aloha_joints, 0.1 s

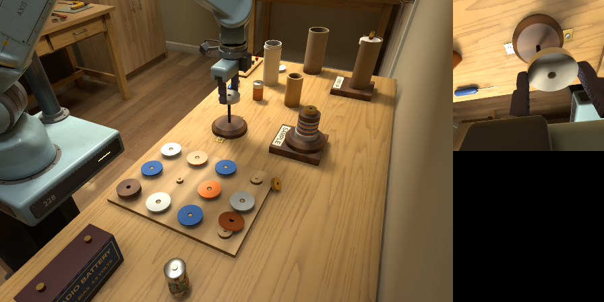R joints -37 35 3 90 -19 63 24, 491 347 118, 1 1 -100, -1 -100 -1, 54. Torso joints 495. Camera 784 -280 473, -35 69 -63, 90 44 -2
[-0.648, 0.611, 0.044, 1.577, -0.332, 1.104, 0.418, 0.75, 0.495]

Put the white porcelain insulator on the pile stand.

[-0.661, 0.618, 0.054, 1.568, -0.327, 1.111, 0.423, 0.62, 0.495]
